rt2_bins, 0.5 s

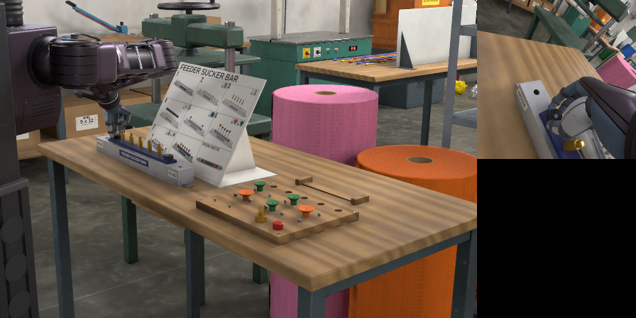R 539 127 66, -1 8 -100, 99 15 0, 15, tips 9 25 104, 20 50 105, 1 56 105, -9 36 47, -19 35 42. Base. Camera -1039 -1154 550, 85 46 -27, 48 -88 0

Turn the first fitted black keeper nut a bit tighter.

0 128 127 128 128 128 128 247 128 131 125 128 125 126 128 128 127 128 128 128 128 128 128 128 128 128
